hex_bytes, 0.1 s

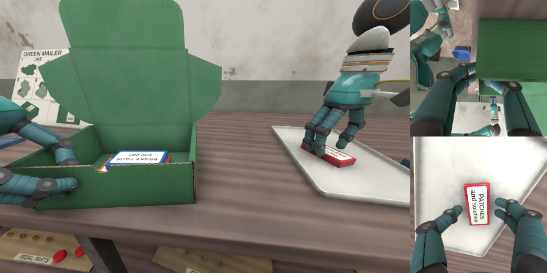R 281 148 272, 0 100 -1, -97 0 -25, 59, tips 0 -39 145, 12 37 146, -12 37 146. L -185 129 137, 64 77 0, 0 0 100, 0, tips 0 8 145, 12 -7 146, -12 -6 146. Base. Head 0 25. Camera 182, 0 42 91, 100 0 0

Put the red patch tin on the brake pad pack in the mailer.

8067FF83880080080092F8008378008007C58008007C87FF800800800800800800FFF800800800800800800800800800800800800800800
